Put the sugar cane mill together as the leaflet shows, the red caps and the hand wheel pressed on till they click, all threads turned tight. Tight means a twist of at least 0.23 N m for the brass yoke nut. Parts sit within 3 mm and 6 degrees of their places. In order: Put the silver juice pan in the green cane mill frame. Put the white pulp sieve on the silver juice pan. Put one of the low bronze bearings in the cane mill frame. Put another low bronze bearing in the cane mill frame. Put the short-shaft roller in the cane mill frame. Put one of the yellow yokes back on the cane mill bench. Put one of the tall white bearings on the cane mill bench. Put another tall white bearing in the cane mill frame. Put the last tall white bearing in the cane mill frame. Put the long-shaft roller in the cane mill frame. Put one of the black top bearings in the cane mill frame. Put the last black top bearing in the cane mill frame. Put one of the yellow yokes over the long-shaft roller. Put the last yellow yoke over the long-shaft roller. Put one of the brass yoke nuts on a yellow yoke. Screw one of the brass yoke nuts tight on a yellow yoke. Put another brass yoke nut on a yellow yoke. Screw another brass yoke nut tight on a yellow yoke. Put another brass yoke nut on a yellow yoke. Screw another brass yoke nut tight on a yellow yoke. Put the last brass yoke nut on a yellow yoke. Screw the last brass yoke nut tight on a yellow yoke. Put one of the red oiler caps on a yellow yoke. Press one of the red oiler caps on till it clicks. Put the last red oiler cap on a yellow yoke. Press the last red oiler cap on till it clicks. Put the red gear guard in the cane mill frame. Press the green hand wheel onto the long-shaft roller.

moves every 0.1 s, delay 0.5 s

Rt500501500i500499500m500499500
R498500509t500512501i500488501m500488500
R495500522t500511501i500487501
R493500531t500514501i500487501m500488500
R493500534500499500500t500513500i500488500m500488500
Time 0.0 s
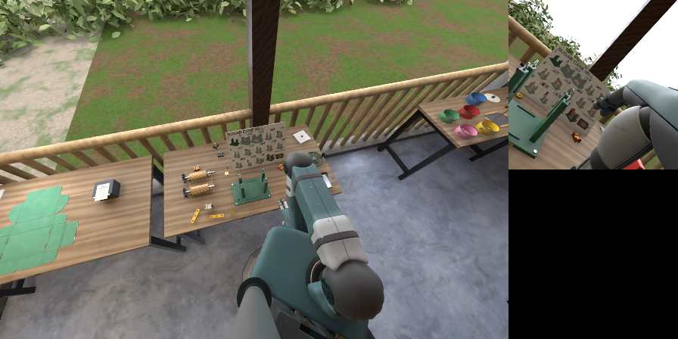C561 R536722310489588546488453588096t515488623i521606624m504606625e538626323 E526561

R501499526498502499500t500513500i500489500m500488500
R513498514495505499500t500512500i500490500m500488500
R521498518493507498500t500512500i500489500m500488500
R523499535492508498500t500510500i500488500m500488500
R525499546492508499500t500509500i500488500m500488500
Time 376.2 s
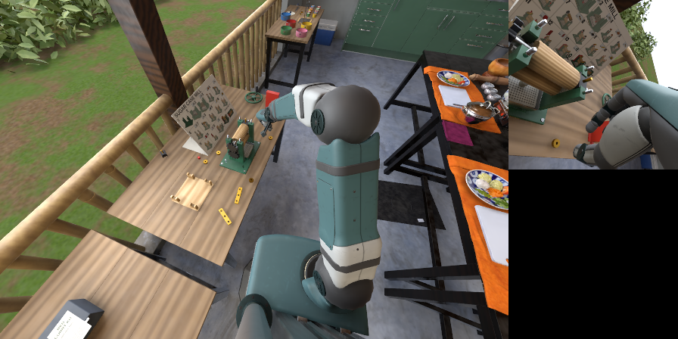C557 R516651408528594522439500580010t516529624i516564625m506543574e538549305 E512557

R499501501 B549502543
B556503550
B562503555
B565503557
B567504559
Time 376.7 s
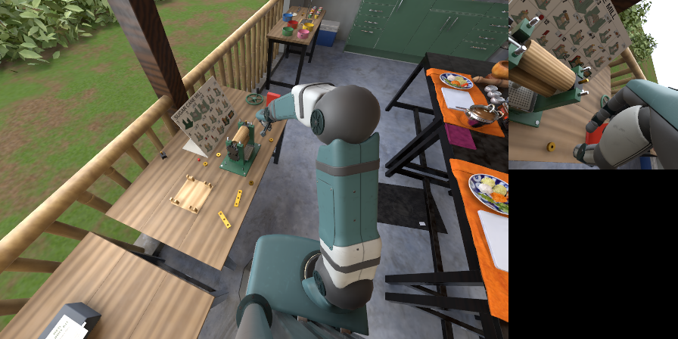C557 R515651408528594522439500579010t516529624i516564625m506543574e537549306 E512557

R499500500 B567504560
B564504557
B560503553
R500499499500500500500 B554503547
B547502541
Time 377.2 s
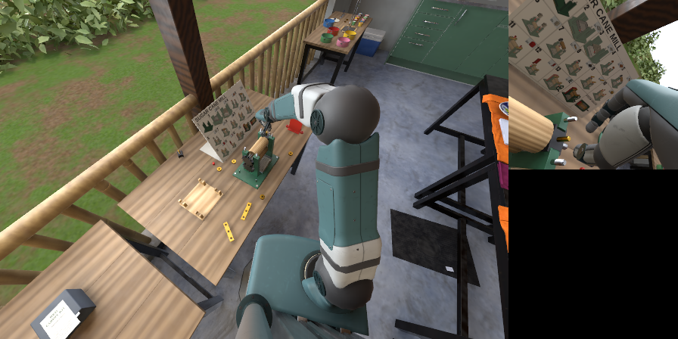C557 R515651407528594522439500579010t516529624i516564625m506543574e537549305 E512557

B538502533
B528501524
R500499498 B517501514
R501499498
hold
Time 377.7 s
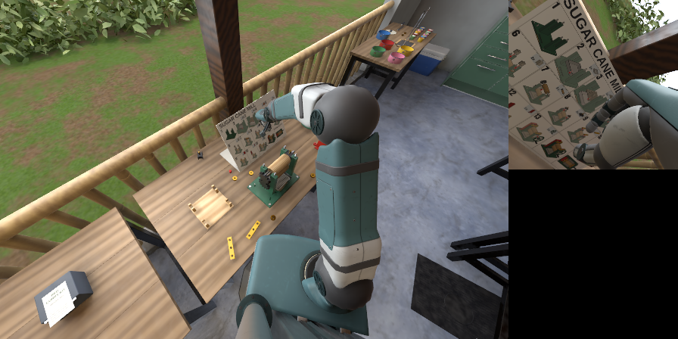C557 R515651407528594521439500579010t516529624i516564625m506543574e537549305 E512557

hold
R500500500
hold
hold
hold
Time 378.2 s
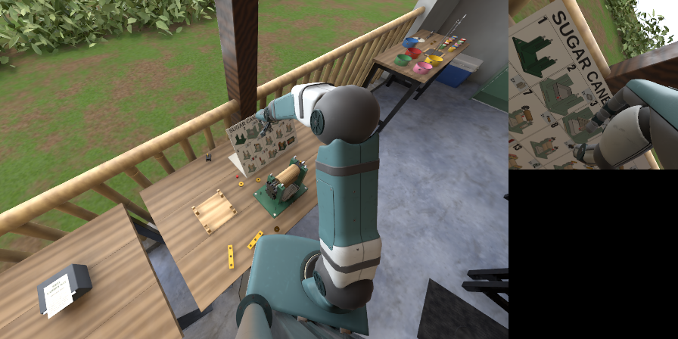C557 R515651407528594521439500579010t516529624i516564625m506543574e537549305 E512557

hold
hold
hold
R491502495500498500500
R480504489500496500500
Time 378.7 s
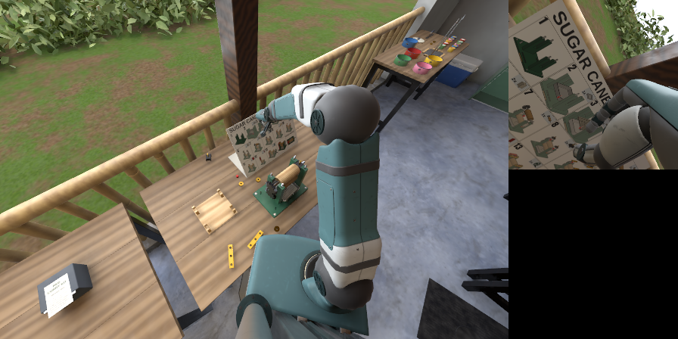C557 R515651407528594521439500579010t516529624i516564625m506543574e537549305 E512557

R469506482500494500500
R463508477500492500500
R460509474500491500500
R458510472500491500500
R458511472500491500500
R458513473500491500500
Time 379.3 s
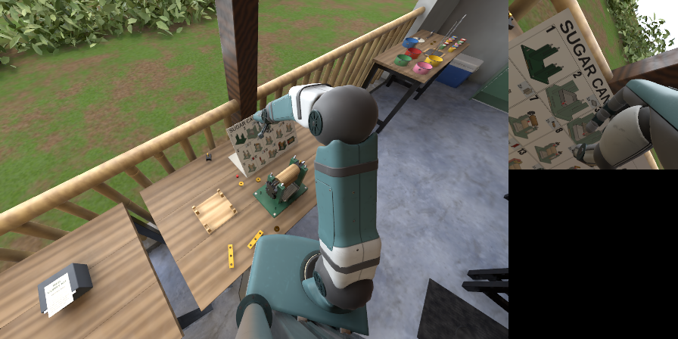C557 R511652405527594522437500578010t516529624i516564625m506543574e535549305 E512557

R456516479499492500500
R454519487499492501500
R455522499500493501500
R457523508500494500500
R459524517500495500500
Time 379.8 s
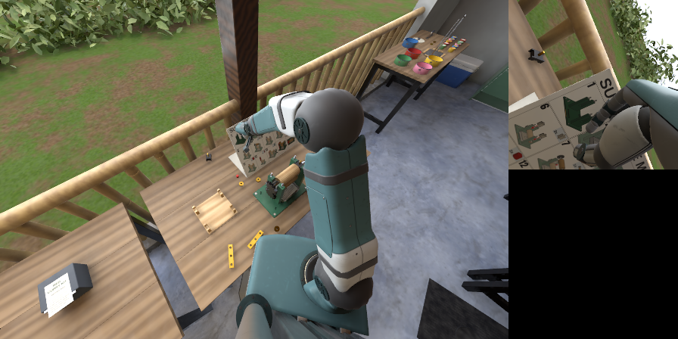C557 R490657392524593527425500567010t516529624i516564625m506543574e528548301 E512557

R461524522500496501500
R462524524500497501500
R462523524501497501500
R464523523501497501500
R466521520
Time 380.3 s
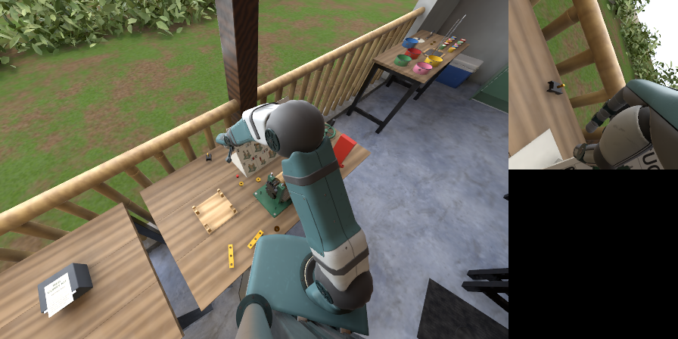C557 R467667388520594529417500556010t516529624i516564625m506543574e516556305 E512557

R474516515500498500500
R482510510
R491504505501499501500
R497501502
hold
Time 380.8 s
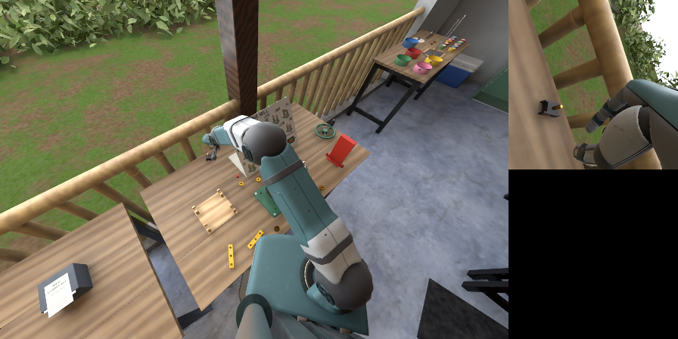C557 R447680401518594530414500551010t516529624i516564625m506543574e505578315 E512557

hold
R495508501
R490517502500499500500
R487526504
R485529505500498500500
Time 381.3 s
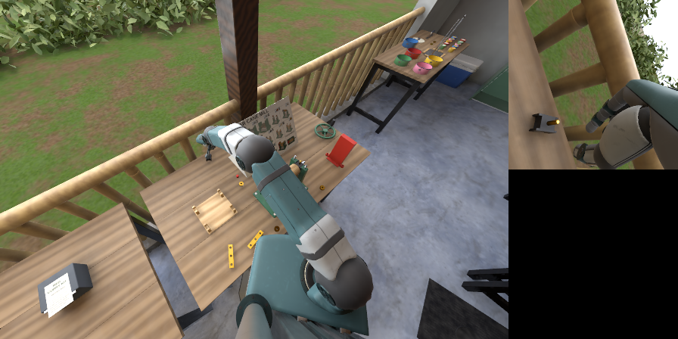C557 R439685406517594530413500549010t516529624i516564625m506543574e501589317 E512557

R487528503
R491524502
R495519501
R498515500
R500509499
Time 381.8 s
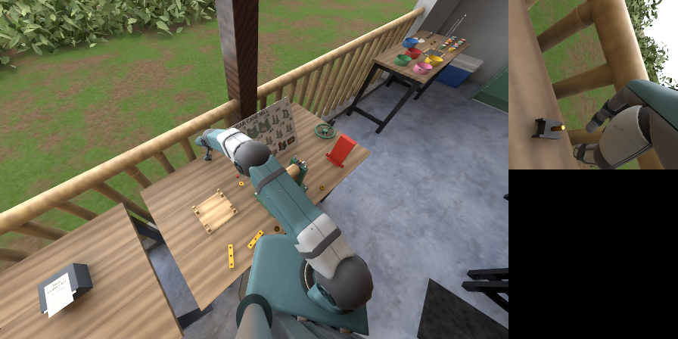C557 R435692407517594531412500548010t516529624i516564625m506543574e499597319 E512557

hold
R500500500
hold
hold
Rt499505500i500495500
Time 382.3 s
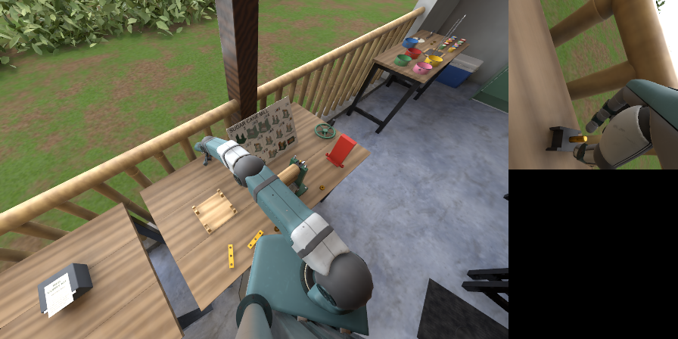C557 R431704408517594531412500547010t516529624i516564625m506543574e497613319 E512557

hold
Ri500495500
Rt500505500i500494500
Rt500504500
Rt501505500i501494500
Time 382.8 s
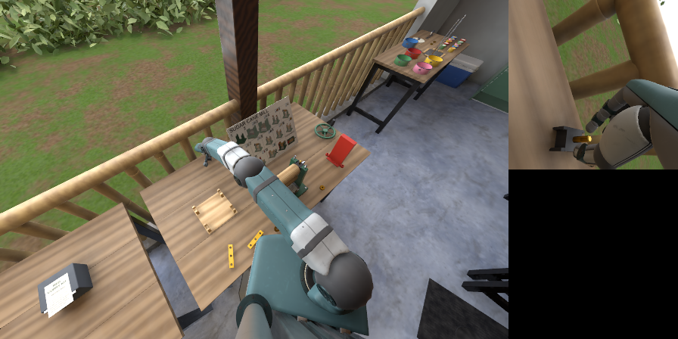C557 R431705408516594531412500547010t516529624i516564625m506543574e497613319 E512557

Rt500503500
Rt501504498i501495498
Rt501508497i502492496m500500497
Rt501510496i502490496
R500499500m500500497
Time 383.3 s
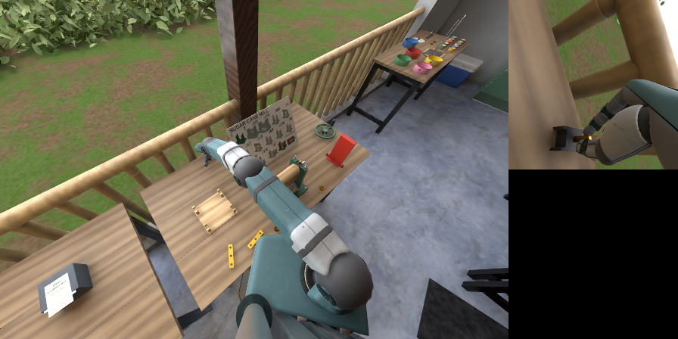C557 R431705408516594531412500547000t515536625i516557626m506543574e497613319 E512557

R500496500m500500497
R500493500m500500497
R500494500m500500497
hold
Rm500500497
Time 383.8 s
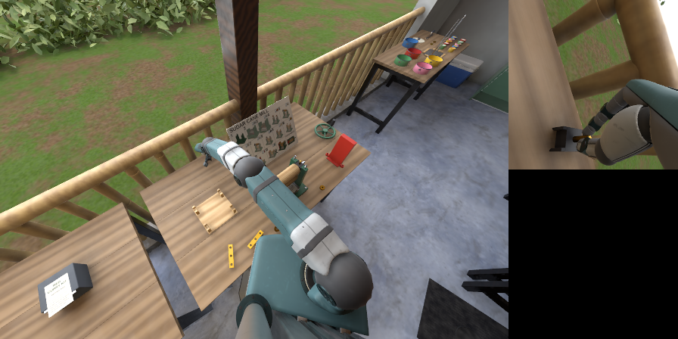C557 R431705408516594531412500547000t515537624i517555625m506544571e497613319 E512557

hold
R500497499
R500488497m500500497
R499478492500499500500
R497472479500497500500
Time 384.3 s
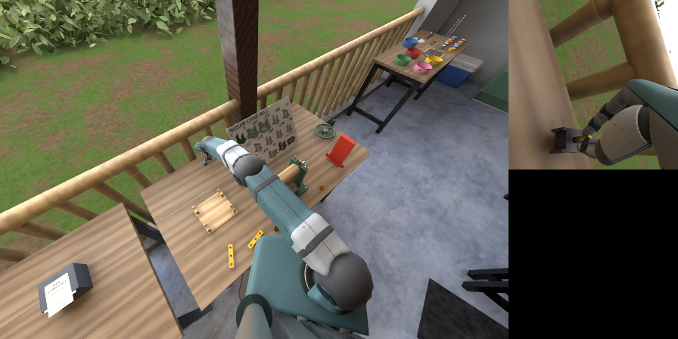C557 R431703408516594531412500547000t515537624i517555626m506544568e497612319 E512557

R494472465500496500500t502509497m500501499
R494473455500495500500
R495474452500495500500
R496475451499494500500
R497475450499494499500
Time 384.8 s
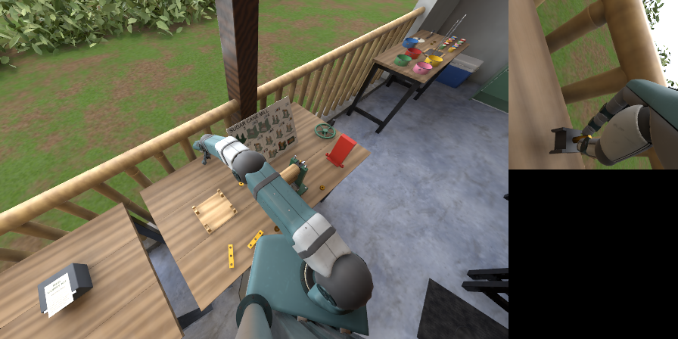C557 R431698406516594531411500546000t515537624i517555626m507544564e497605318 E512557

R499475449499494499500
R500474450499494500500
R501474450499494500500
R503474450499494500500
R505474450499494500500
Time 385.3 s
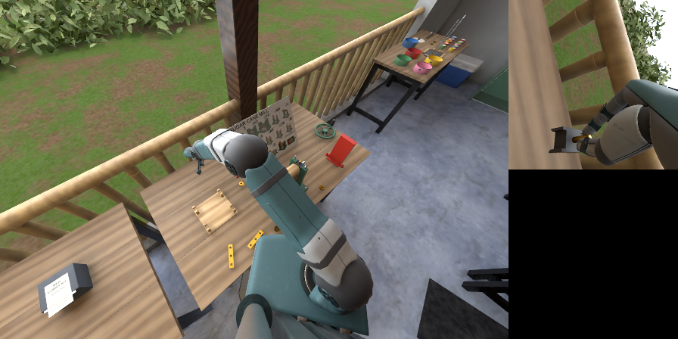C557 R428683381512593533407499537000t516537624i517555626m507545563e496579308 E512557

R507474451499494499500
R508473452499494499500
R510473452499494500500
R511474453499494500500
R511475457499494499500
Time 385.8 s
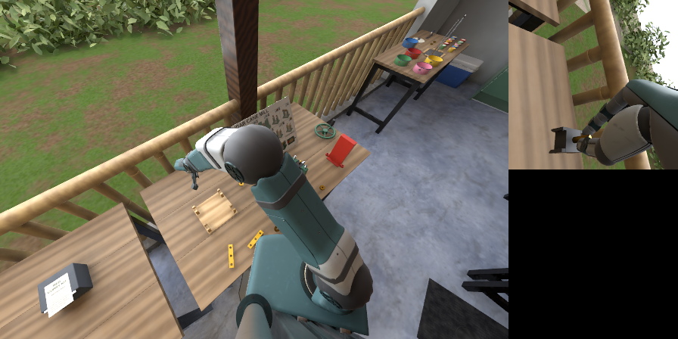C557 R429669354509594534403499526000t516537624i517555626m507545563e500558294 E512557

R509480466499495499500
R507487477499497500500
R503494488
R501498496
hold
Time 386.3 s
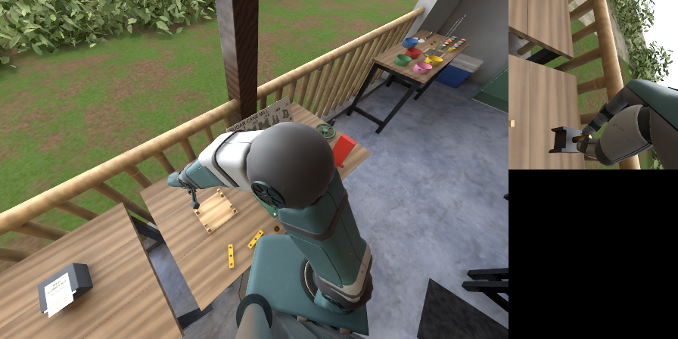C557 R434655329505594535401499515000t516537624i517555626m507545563e510542278 E512557

hold
B500500497
B500500486
B500500471
B500500456
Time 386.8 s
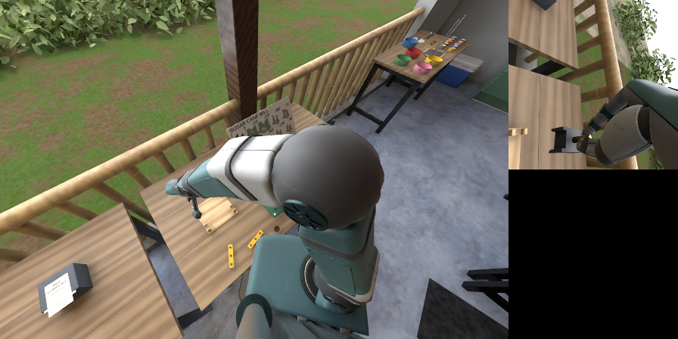C557 R436650321504594534401500512000t516537624i517555626m507545563e517537271 E512557

R501499501 B500500445
B501500436
R501500501 B501500430
B501500427
B501500428
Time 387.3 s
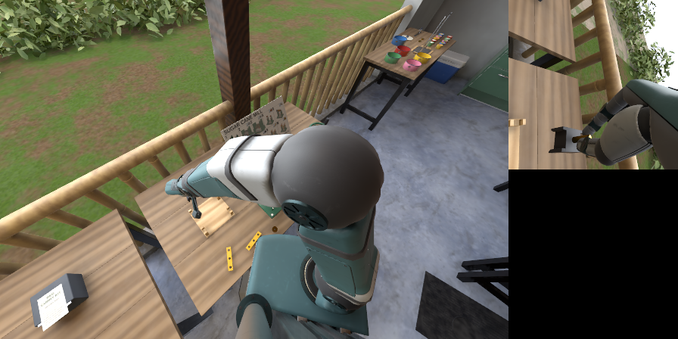C557 R436650321504594534401500512000t516537624i517555626m507545563e516537270 E512557

B501500433
B501500440
R500499500 B501500451
B501500464
R500500499 B501500478
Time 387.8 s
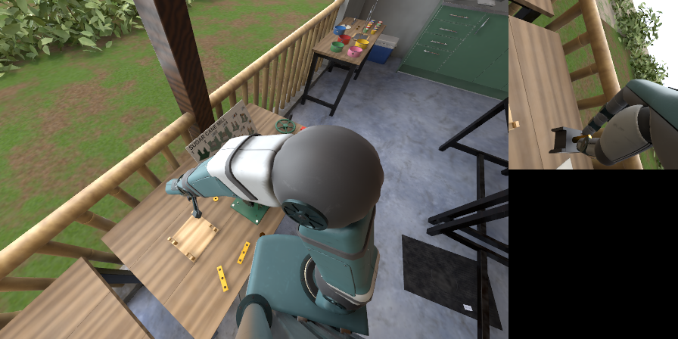C557 R437650321504594534401500512000t516537624i517555626m507545563e516537270 E512557

R500500499t502508498i501490496 B502500491
R499500499 B507500496
B516500492
B526500483
R501500503500500500500 B535499472
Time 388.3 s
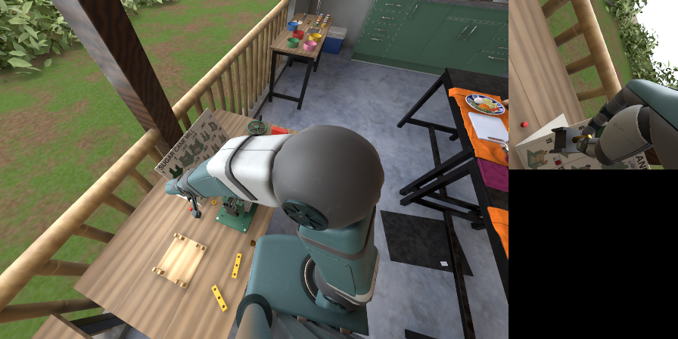C557 R436650321504594534401500512000t516537624i517555626m507545563e516537270 E512557

R502500502 B544498465
B551498462
B557497461
B563496457
B567496457
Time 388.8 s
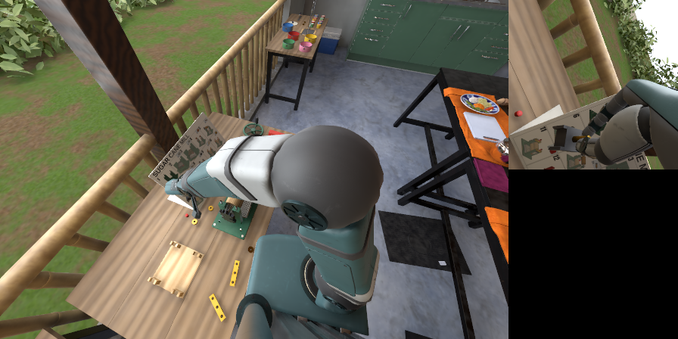C557 R436650321504594534401500512000t516536624i517554625m507545563e516537269 E512557

B569496458
B569496458
B568496459
B566496463
B563496466
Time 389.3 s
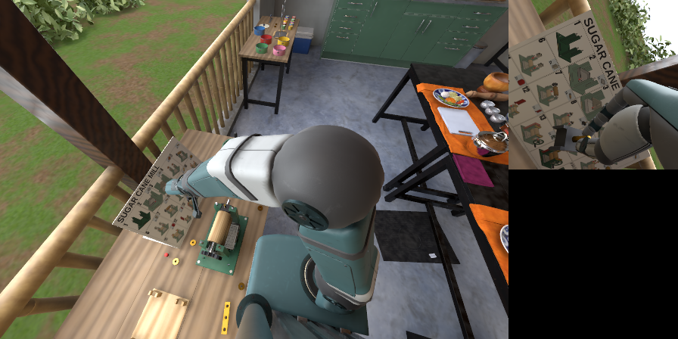C557 R437650321504594535401500512000t516536624i517554625m507545563e516537267 E512557

B558497470
B551497474
B543497478
R500499499 B535498483
Rt501510497i501492497 B526498490
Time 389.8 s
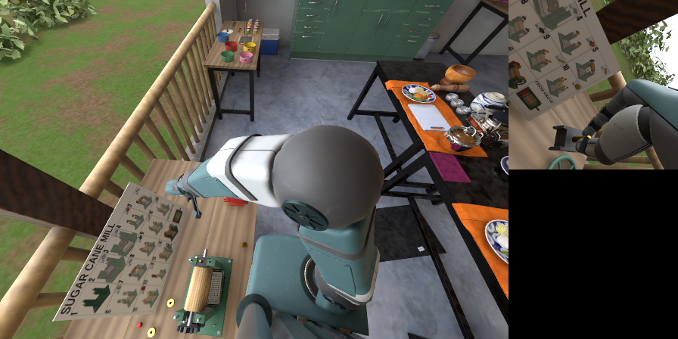C557 R436650321504594534401500512000t516536624i517554625m507545563e516537267 E512557

B517498494
hold
B501498506
B499498515
R500500500 B499498527
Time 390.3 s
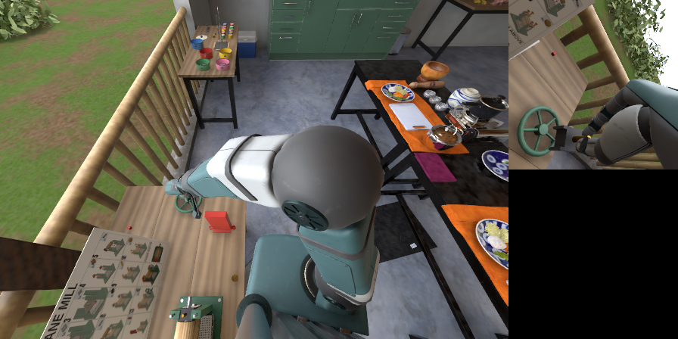C558 R436650321504594534401500512000t516536624i517554625m507545563e517537270 E512557

R500500500 B500498540
B500498551
B500498560
R500500499 B500498567
B501498573
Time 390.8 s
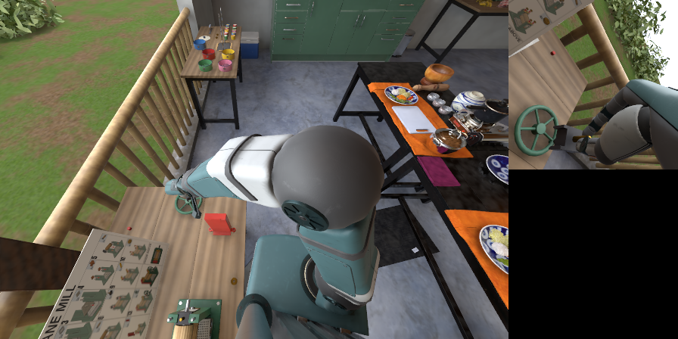C557 R436650321504594535401500512000t516537624i516555625m507545563e517537271 E512557

R500500500500499500500 B501498577
B501498578
R500499499 B501498576
R500499499500500500500 B501498573
B501498568
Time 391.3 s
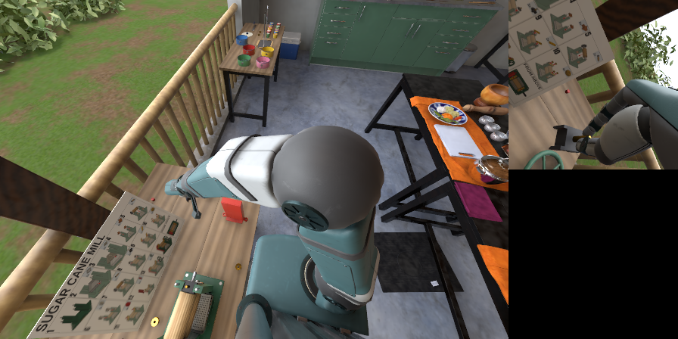C557 R436650321504594534401500511000t516537624i516555625m507545563e518537271 E512557

R500500500 B501498561
B501498552
B500498542
R501500501 B500498531
B500498517
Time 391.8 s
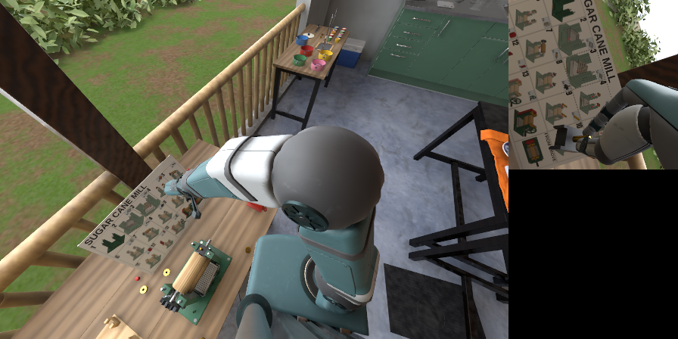C557 R436650320504594535401500511000t516537624i516555625m507545563e517537271 E512557

R501500501t500510497
hold
hold
hold
B500500500
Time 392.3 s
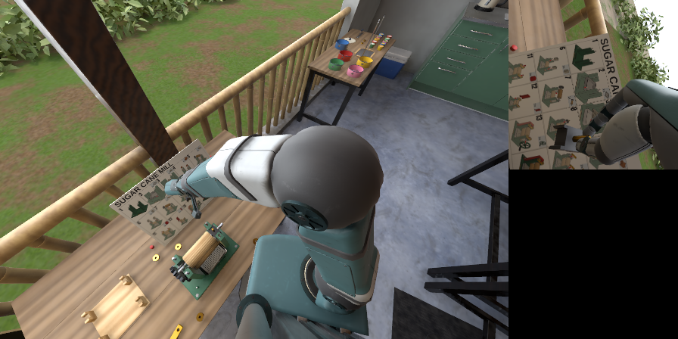C557 R436650321504594535401500511000t516537624i516555625m507545563e517537271 E512557

E512500
E537500
E571500
E603500
E623500
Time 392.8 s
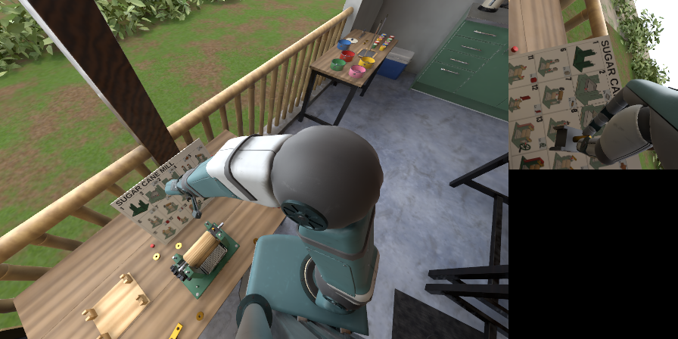C557 R436650321504594535401500511000t515537624i516555625m507545563e517537271 E512557

E628500
E615500
E587500
E551500
hold
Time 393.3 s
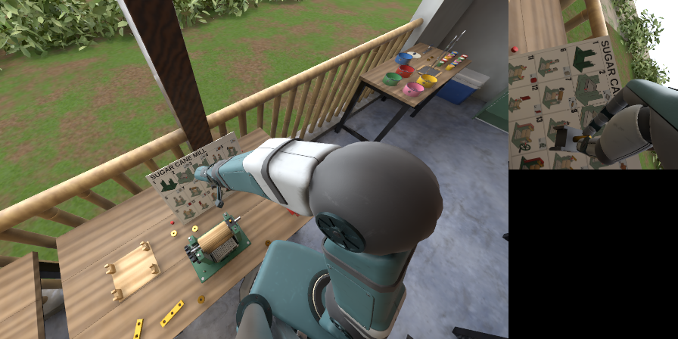C557 R466650336514594532409500541000t515537624i516555625m507545563e528537264 E530557

hold
hold
hold
hold
hold
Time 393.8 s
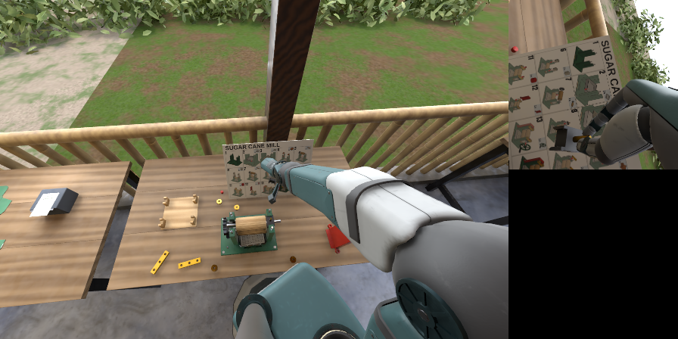C557 R521650339528594521440500580000t515537624i516555625m507545563e540537246 E559557

R491499494500498500500
R481497488500496501500
R471496480501494501500
R465496474501492501500
R462495471500491501500
R462494468500491501500
R462495466500491502500
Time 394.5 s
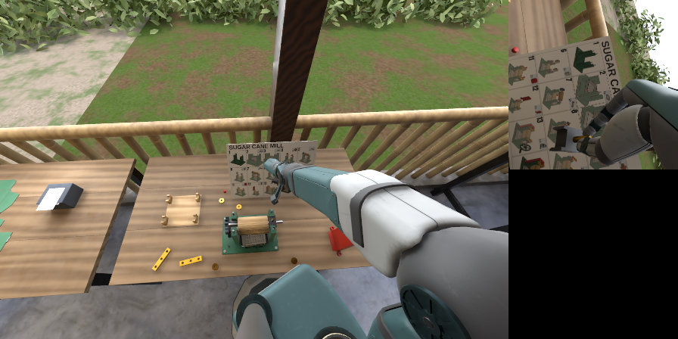C557 R522650339528594521441500580000t515537624i516555625m507545563e540537245 E560557

R463495464500490502500
R465497462500490502500
R466500461500490502500
R469505461500490502500
R474509464500491502500
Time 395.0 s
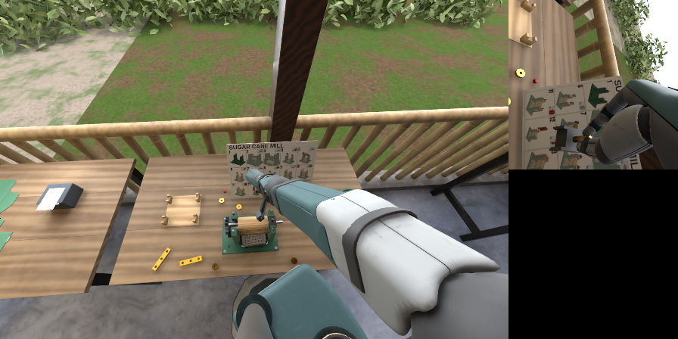C557 R504647325523594526429498570000t515537624i516555625m507545563e537534237 E560557

R480509471500493502500
R487506480499495501500
R493503489
hold
hold
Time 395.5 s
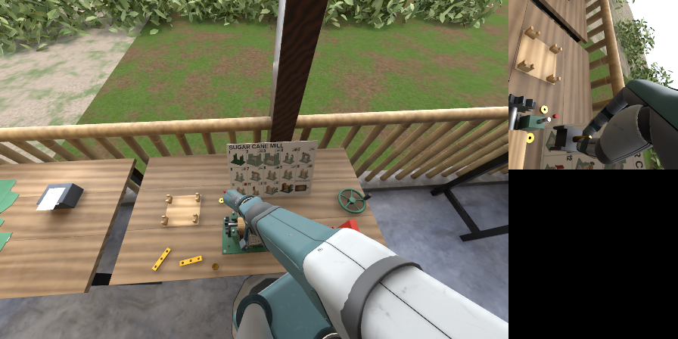C557 R488647308516594530419495558000t515537624i516555625m507545563e536531228 E560557

hold
R499509499500498498500
R499518499500496497500
R499521500500497497500
R500518500
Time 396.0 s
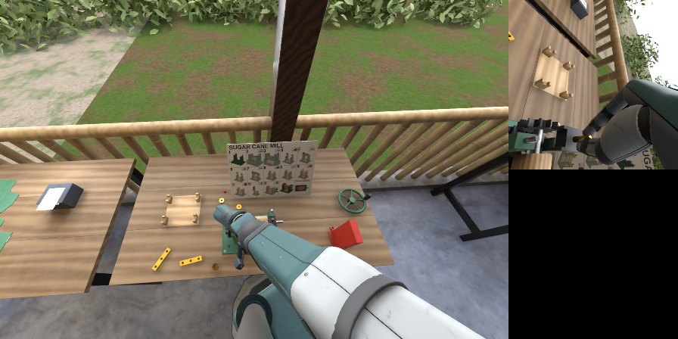C557 R480650297512594531414494550000t515537624i516555625m507545563e534531226 E560557

R501513499
R501509499
R500508500
R500510500
R500511500
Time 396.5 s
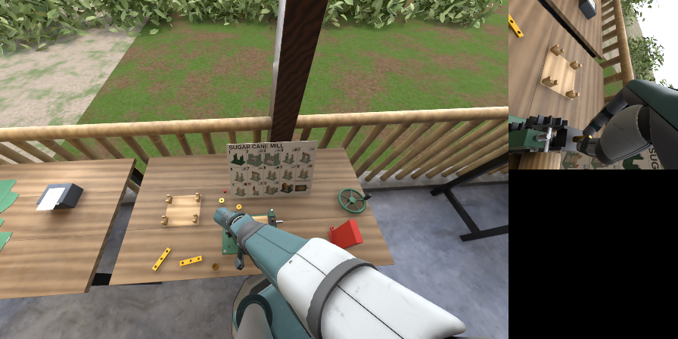C557 R480656297514594531412498547000t515537624i516555625m507545563e531533231 E560557

R500511499
R500507500
hold
hold
Rt500507498i501493498
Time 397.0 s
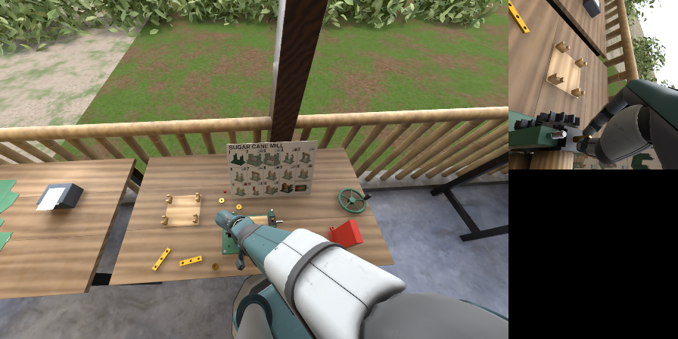C557 R480662297514594531412498547000t515537624i516555625m507545563e527535235 E560557

Rt500502499i500498499
Rt500499500i500501500
Rt500497500i500503500
Rt500495500i499505500
Rt500492500i499508500m500499505
Rt500495500m500499504
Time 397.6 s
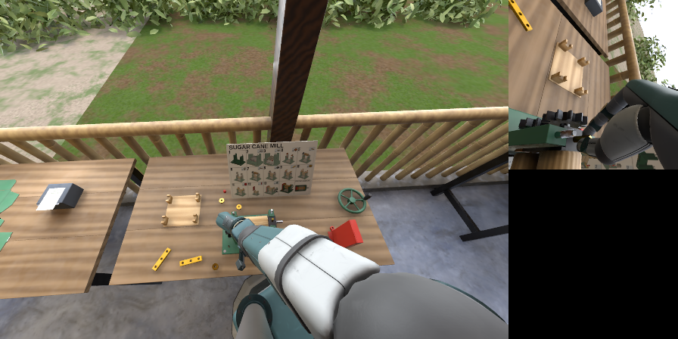C557 R480665297514594531412498547000t515537624i516555625m507545563e525537238 E560557

Rm500499508
Ri500501500
Rm500501504
R500498499m500500502
R499490496500499500500m500500502
R497480493500498500500
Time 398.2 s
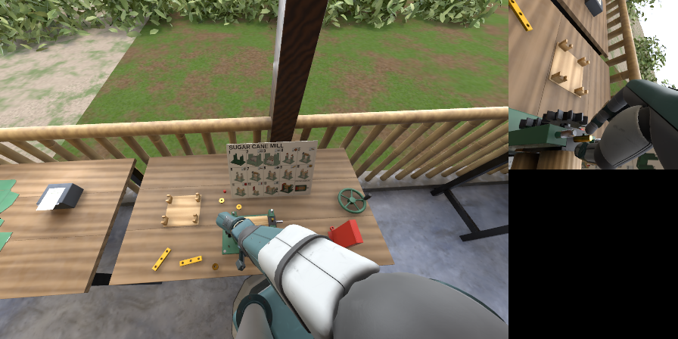C557 R480665297514594531412498547009t515530624i515563625m507544566e525537238 E560557

R496470491500498500500m499500502
R496465491500498500500
R497470492500498500500
R498478495
R498488497
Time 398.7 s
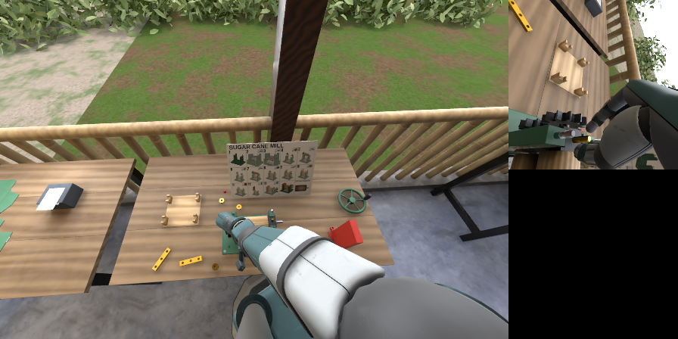C557 R480664296514594531412498547010t515529624i515565626m507544572e526536236 E560557

R499496499
hold
hold
Rt500499500i499502500
Rt500490502i499512502
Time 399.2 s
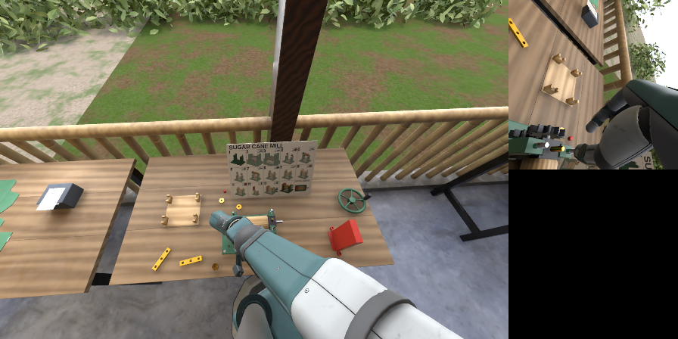C557 R478648292513594532410497543010t515529624i515565626m506543574e535531223 E560557

Rt500476502i499527501
Rt500465500i499535499
Rt501468497i501529496
hold
hold
hold
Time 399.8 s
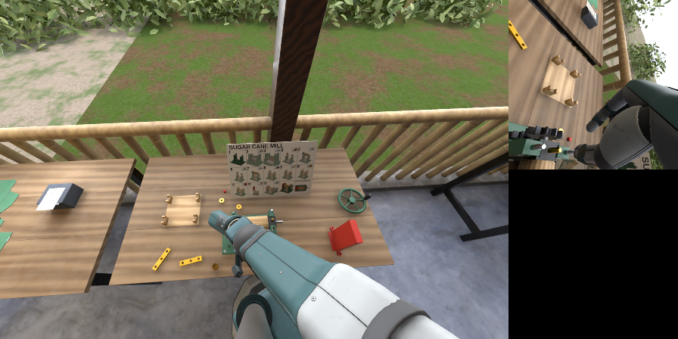C557 R478647292513594532410498543013t515527625i515568626m506543574e536530222 E560557

hold
hold
hold
hold
hold
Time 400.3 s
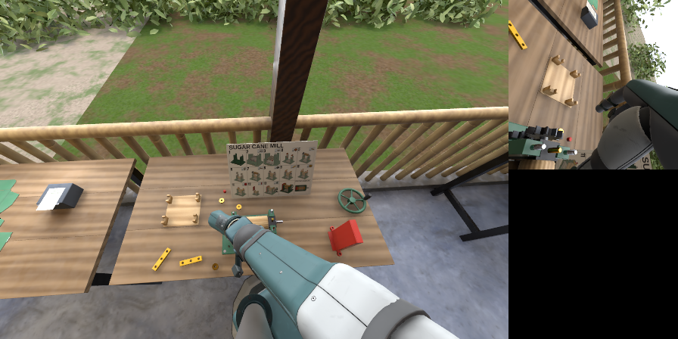C557 R478647292513594532410498543070t516489623i515605624m506543574e536530222 E560557

R502501507502498499500t500506501i500494501
R504503514505497497500t500516501i500481497
R507505521508496496500t500516499i500482496
R509506526511495495500t500513495i500484488
R510506528511495495500t500511488i501488486
R511506526510496495500t500511484i501489488
R509504520508497496500t500510487i501491494
R507503514506497497500t500511493i500498499
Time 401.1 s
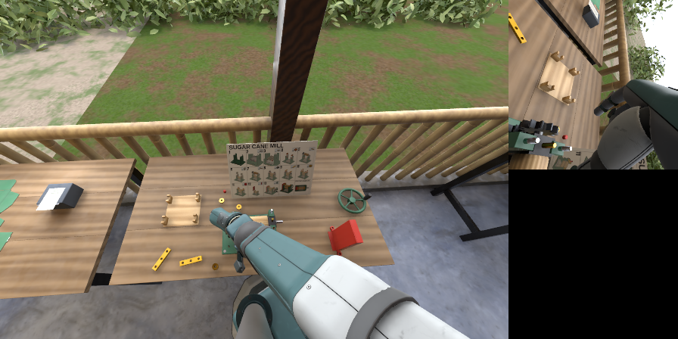C557 R479648296514592537409498540054t516498624i515592623m506543574e535531224 E560557

R505501507t499499500i500499500
R503501502501500499500t500502499i501495499m501500499
R501500500t501503499i501497500m501500500
Rt500501499i500499500
Rt501503499m500500501
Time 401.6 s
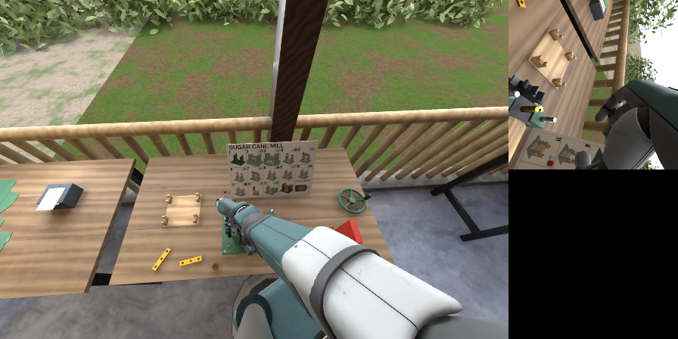C557 R484651309518583553406499533026t516517608i517573607m506543574e532533232 E560557

Rt500500499i500499500m499500500 B496500500
Rt500503499i500496499m500500498 B488500499
Rt500501500i500499500m500501500 B478500497
Ri500501500m500500501 B470500495
B462500494
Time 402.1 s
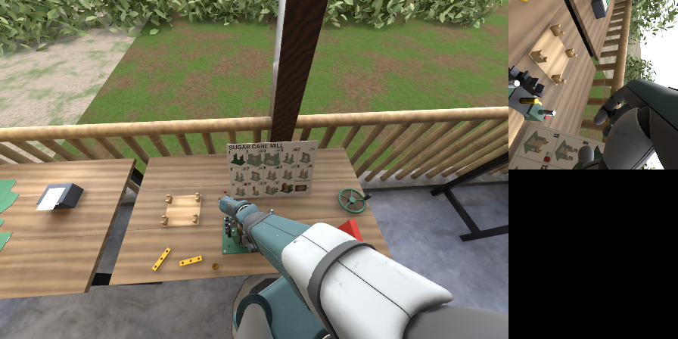C557 R485651310519582555405500532021t516521607i517571607m507543574e531534233 E560557

B455500493
B448501493
B442501493
B438501494
B434500494
